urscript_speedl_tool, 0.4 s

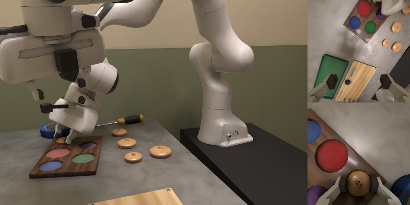R -285 314 764, -35 85 -40, -76 -1 65, 44. L -186 104 514, 0 98 18, 72 -12 68, 80. Camera 343, 0 26 97, 100 0 0

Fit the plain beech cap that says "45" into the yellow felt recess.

speedl(in_tool([-0.001, 0.001, 0.002, 0.00, 0.00, 0.00]), a=5) # right
rq_move(81) # right
speedl(in_tool([0.000, 0.000, 0.000, 0.00, 0.00, 0.00]), a=5) # left
rq_move(0) # left
